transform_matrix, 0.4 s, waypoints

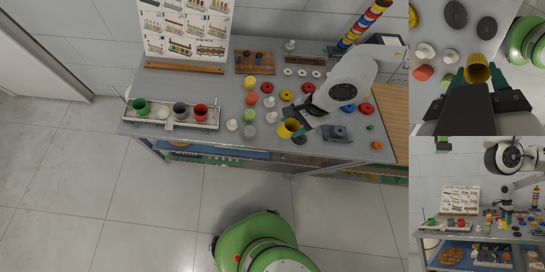R 574 -201 101, 0 0 -100, -100 1 0, 57. Base. Head -24 69. Camera 493 172 583, 33 -15 -93, -41 -91 0
matrix: -0.008 -1.000 0.000 0.574 -1.000 0.008 0.001 -0.201 -0.001 0.000 -1.000 0.101; gripper: 0.057
base: 0.000 0.000 0.000
head: -0.419 1.200

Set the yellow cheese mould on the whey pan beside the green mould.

matrix: -0.001 -1.000 -0.003 0.597 -1.000 0.001 0.000 -0.142 0.000 0.003 -1.000 0.171; gripper: 0.052
